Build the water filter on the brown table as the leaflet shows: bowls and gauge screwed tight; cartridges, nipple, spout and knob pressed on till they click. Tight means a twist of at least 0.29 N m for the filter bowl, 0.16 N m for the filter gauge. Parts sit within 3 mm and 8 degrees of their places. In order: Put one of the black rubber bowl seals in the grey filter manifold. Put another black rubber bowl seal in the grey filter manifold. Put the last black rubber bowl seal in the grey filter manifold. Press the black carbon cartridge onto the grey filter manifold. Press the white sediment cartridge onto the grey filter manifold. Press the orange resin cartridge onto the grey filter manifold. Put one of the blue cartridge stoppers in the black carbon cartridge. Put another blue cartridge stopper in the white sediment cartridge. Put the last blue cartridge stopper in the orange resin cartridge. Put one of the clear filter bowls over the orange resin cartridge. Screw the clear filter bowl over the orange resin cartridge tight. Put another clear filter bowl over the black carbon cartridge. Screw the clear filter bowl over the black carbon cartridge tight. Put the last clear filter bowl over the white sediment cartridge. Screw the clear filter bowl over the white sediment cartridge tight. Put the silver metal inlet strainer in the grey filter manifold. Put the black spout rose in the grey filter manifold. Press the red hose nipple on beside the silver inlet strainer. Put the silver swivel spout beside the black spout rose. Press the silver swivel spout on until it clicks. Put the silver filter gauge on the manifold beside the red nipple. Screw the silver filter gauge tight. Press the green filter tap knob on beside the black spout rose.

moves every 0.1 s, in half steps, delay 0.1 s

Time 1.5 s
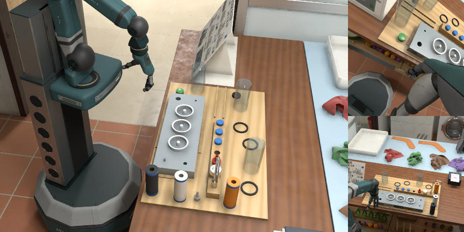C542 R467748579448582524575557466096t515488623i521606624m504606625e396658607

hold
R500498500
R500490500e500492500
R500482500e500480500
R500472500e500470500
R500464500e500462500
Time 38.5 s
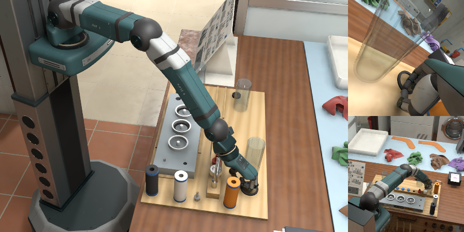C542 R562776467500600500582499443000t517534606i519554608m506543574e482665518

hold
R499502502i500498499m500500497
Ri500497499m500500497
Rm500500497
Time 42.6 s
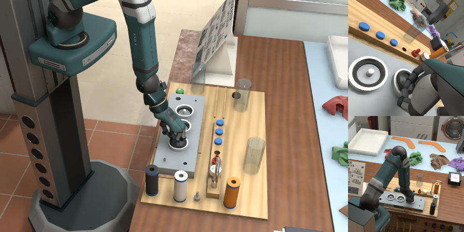C542 R504763507492600506582510443000t518536606i519553607m506545563e467621528

hold
hold
R501500498t500503499i500498499
Rt500501500i500499500
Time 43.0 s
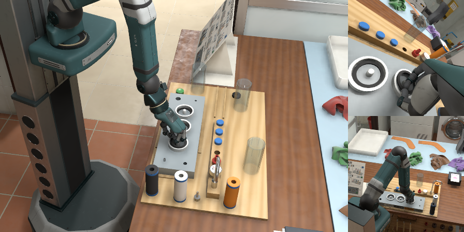C542 R504763507492600505582510443000t518536606i519552607m506545563e468622528

R500498500t500499500i500501500
R500496500t500497500i500504500
Rt500494500i500506500
R498494499t500496500i499509500m500499505
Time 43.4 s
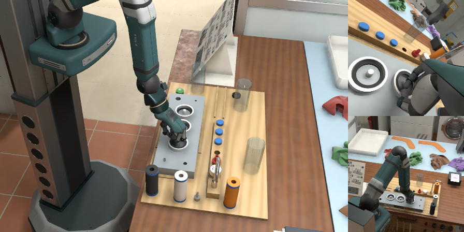C542 R504763507492600506582510443000t518535606i519554607m506544563e467621528

R500482500m500500506
R500472500m500500506
R500478500i499502500m500500506
Rm500499505
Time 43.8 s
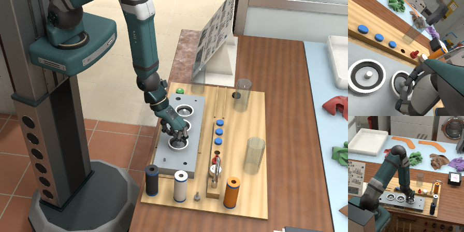C542 R504759507492600506582510443007t518531606i518562607m506544569e466619529

hold
Rm500500502
Ri500500501
Rt500497505i499504507
Rt500486514i497517515
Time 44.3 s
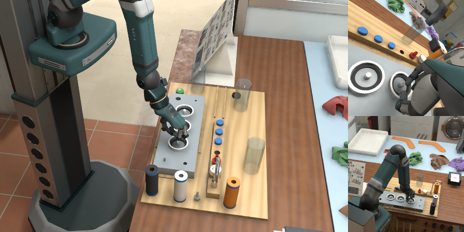C542 R504758507492600506582510443007t518531606i518563608m506543574e465618530

Rt500472518i497532516
Rt500464512i499535508
Rt500471504
Rt498483499i501511498
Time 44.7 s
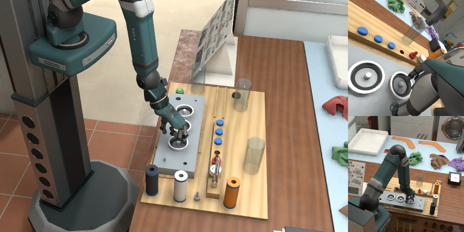C542 R504758507492600506582510443049t518505625i514595626m506543574e465618530

Ri501512497
Ri501513496
Ri501515495
Ri501516494
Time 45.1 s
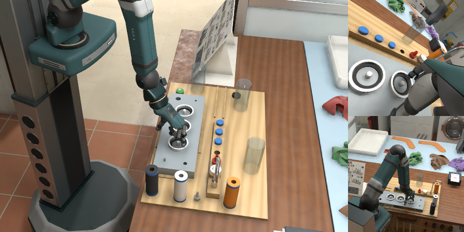C542 R503759507492599506581510443067t516488623i515597626m506543574e465618530

R502492485498502499500t499516501i500495499
R496482463498508496500i500493499
R485472438498514496500t499514501i499492499
R473468424498520496500t500501500i500501500
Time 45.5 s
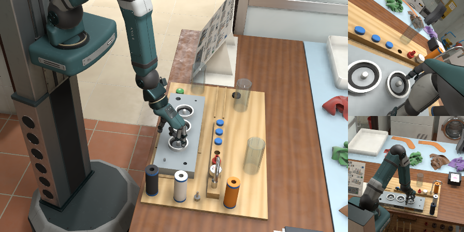C542 R503757504493600505580509441053t515500625i515593626m506543574e463617529

R467462414498522496500t501512500i501489500m500500499
R467460411495520497500t500504500i500496500m500500501
R466460408495520497500i500498500m500500501
R466460408495520497500i500502500m500500501
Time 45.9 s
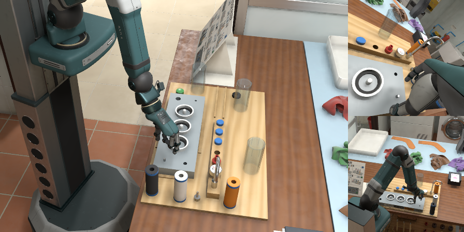C542 R498749488496600504571506430039t516510625i516584626m506543574e455613525

R466462408497520498500
R466466408497518498500
R469478419495516497500
R475496436495512497500
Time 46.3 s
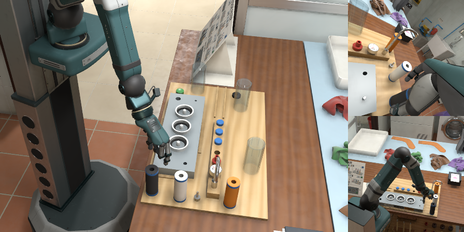C542 R491742469498600502560503420042t515508625i516586626m506543575e447610521

R482506459
R491506481
R494502494500502500500
hold
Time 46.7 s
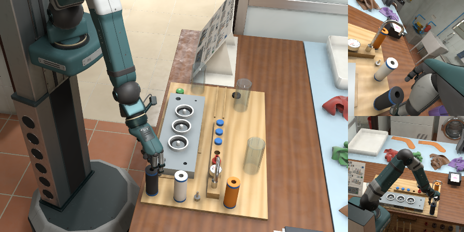C542 R488742460499600500556500417042t515508625i516586626m506543575e445612518

R500500500500500500500
R500510500t500504500i499497500
R499528502
R497540501
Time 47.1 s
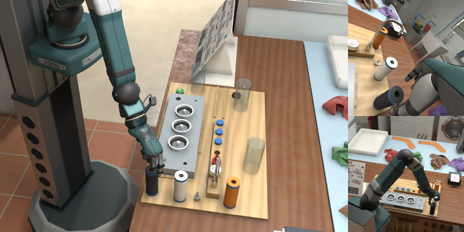C542 R488742460500600500556500417041t515508625i515586626m506543575e445613517

R498544499t500503500i500497500
R500532500498500499500t500503500i500497500
R500516500t500503500i500497500
Rt500503500i500496500
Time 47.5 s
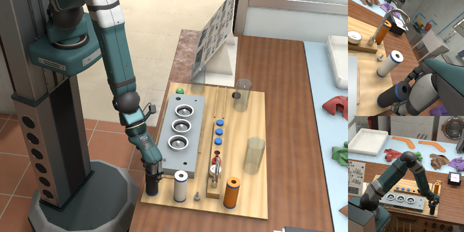C542 R487750460500600500555500417035t515513625i515582626m506543575e448618513

Rt500503500i500495500
Rt500504500i500494500
Rt500504500i500494500
Rt500504500i500493500
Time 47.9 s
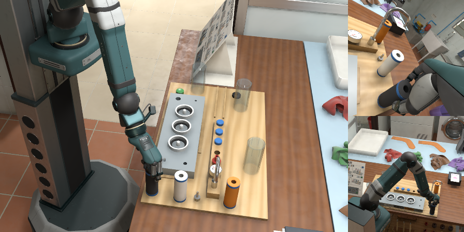C542 R487751460500600500555500417029t515516625i515577626m506543575e448618513

Rt500504500i500493500
Rt500505500i500492500
Rt500501499i500496499
Rt501510498i502488497m500500498
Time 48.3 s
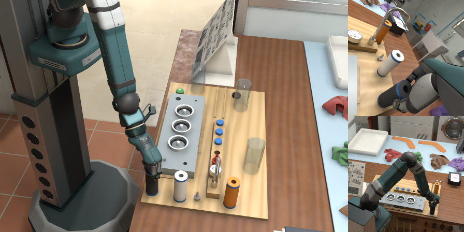C542 R487751460500600500555500417022t515520625i515570626m506543575e448618513

Rt502520495i504479493m500500497
Rt502528493i504474491m500500497
R502486501m500500497
R501464503t503528492m500500497
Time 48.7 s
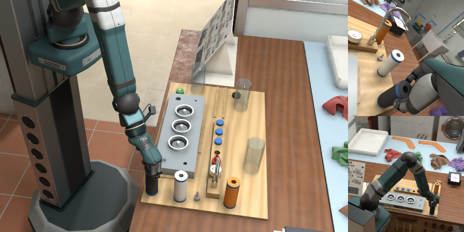C542 R487751460500600500555500417020t515520624i516567625m506543572e448618513

R506442517500496500500m500500497
R517430542500492500500m500500497
R527438569500486500500
R533456589502482501500t503526493m500500497
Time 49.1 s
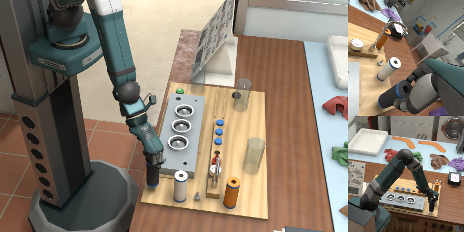C542 R489740464500600499558499418019t514521624i515568625m507544569e445611520

R537474598502480501500
R540486602500478500500m500500497
R543490604500476500500
R544492607502474501500
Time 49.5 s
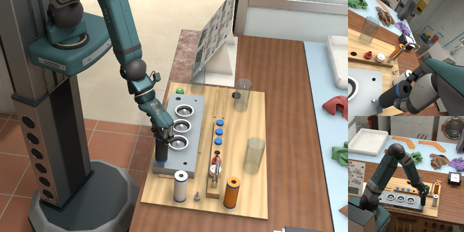C542 R496734483500600499569500427019t514521624i515568625m507544565e445603531

R544492607502474501500t504526492m500501498
R544492607501474498500
R543496609501474498500
R543500609503472499500
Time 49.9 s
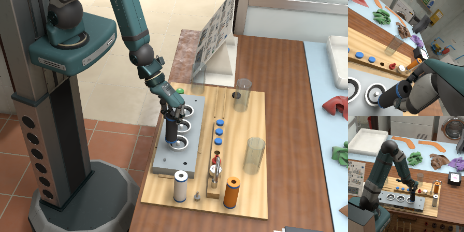C542 R504732504500600499581500442020t515521624i515568625m507544563e447600541

R539508595502476501500
R531518574500480500500
R520520549501488498500
hold
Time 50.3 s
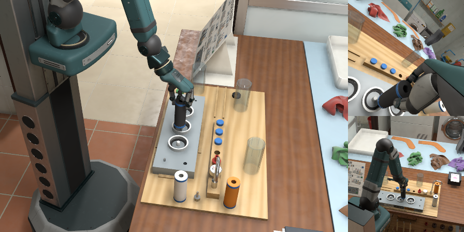C542 R511734522500600499590500456020t515521624i515568625m507545563e451601547

R504502509
hold
R501500503
hold
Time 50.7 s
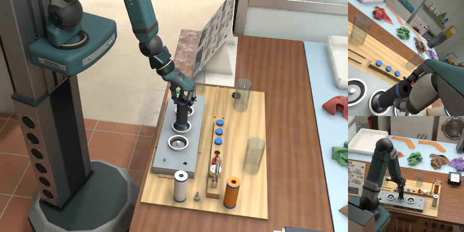C542 R512735525500600500591500458020t515521624i515568625m507545563e453601548

hold
R501504503502498501500
R501508505
R502510504
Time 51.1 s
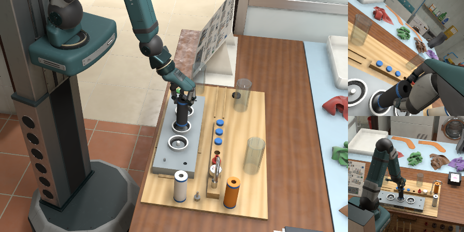C542 R512735525500600500591500458020t515521624i515568625m507545563e453602548

R502510501500498500500
R500510500
R500510500500500500500
R500512500
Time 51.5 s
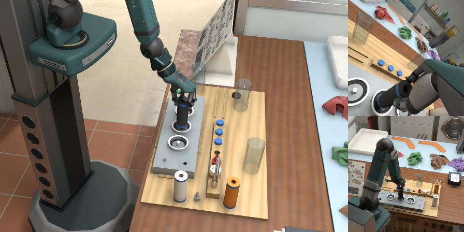C542 R513738526500600500591500459020t515521624i515568625m507545563e456603547

R500512500
R498512499t502526493
R498512499
R500514500
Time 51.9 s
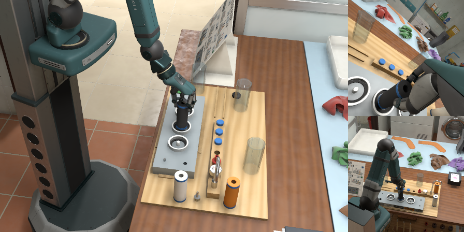C542 R512740526500600500591500459020t515521624i515568625m507545563e458605546

R500516500
R499516502
R499520502
R500520500
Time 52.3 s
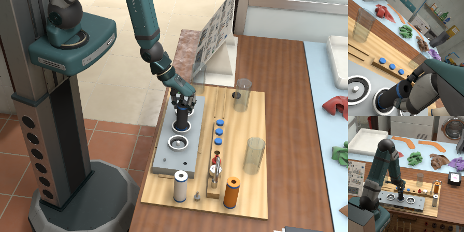C542 R513741526500600500591500459020t514521624i515568625m507545563e459605546

hold
hold
hold
Rt502518496i503481495
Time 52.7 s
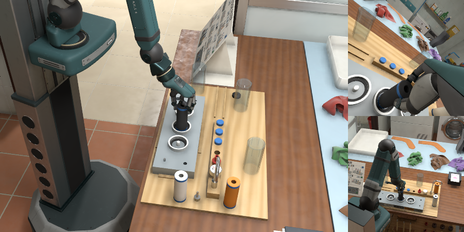C542 R512742526500600500591500459020t514521624i515568625m507545563e460606545

R501510503t501505499i501494499
Rt500499500i500501500
R499504502t500497500i500504500
R500478500t500496500i500507500m500500501
R501450491500502500500t501484500i501519500m500499505
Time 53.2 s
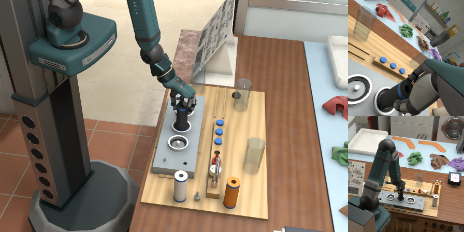C542 R513743526499600500591501459024t514518624i514571625m507545563e460606545

R498452457500510500500t501486500i500516500m500499506
R496470419500518500500t501492500i500510500m500500506
R499490395500524500500t501500500m500500506
R496500389500524500500i500499500m500500505
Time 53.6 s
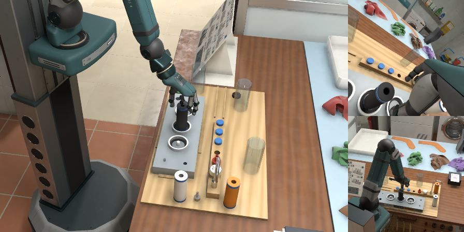C542 R512734515500600500587500451045t515506624i515587626m507544569e453602545

R493504389500522500500
R494504388499520502500m500500502
R493506385499520502500
R492506387498520499500
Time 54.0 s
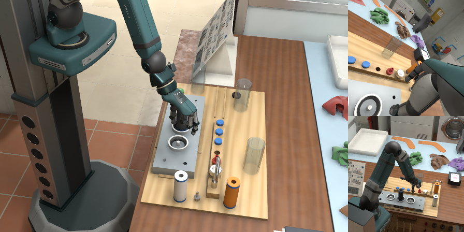C542 R512735493499600501578501438043t515507624i515586626m507544574e453605536

R491506388498518499500
R494506388498516499500
R493512389498516499500
R493516396498514499500
